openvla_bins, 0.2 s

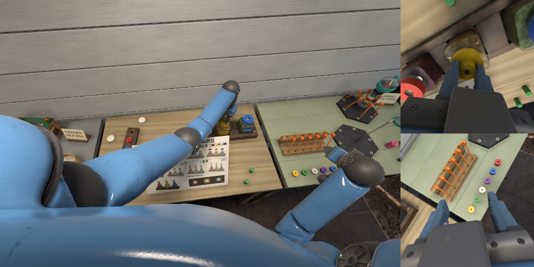R 515 87 611, 46 -4 88, 71 61 -35, 68. L 132 -79 897, 0 51 86, 85 45 -27, 29. Base. Camera 887, 0 -51 -86

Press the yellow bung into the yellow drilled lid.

128 128 128 128 128 128 185 128 133 136 128 128 128 49 128 128 128
